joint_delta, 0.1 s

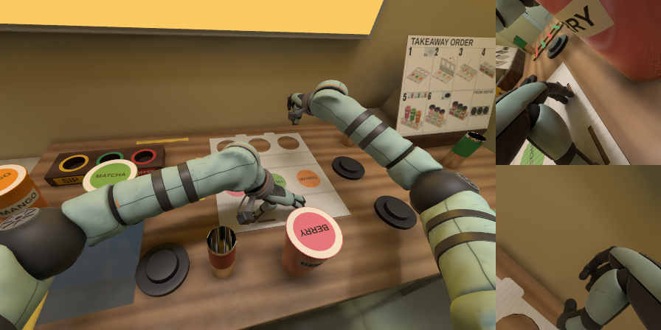R joints 65 60 -33 78 58 -63 53, 732 -361 91, 36 -4 -93, 93 -9 36, 20, tips 14 17 90, 14 62 91, 5 37 62. L joints 89 11 -64 80 100 -69 6, 431 -201 5, 0 -2 -100, 8 100 -2, 81, tips 13 22 97, 18 -100 97, 3 -100 98. Torso joints 164. Base. Head -17 31. Camera 199 -27 432, 68 -25 -69, -29 -96 7

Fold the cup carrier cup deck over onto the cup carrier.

R522483488451540483467499t500501500i500500500m500500499 L497494495488502497491500t498498500i500499500m501500502 B500500500
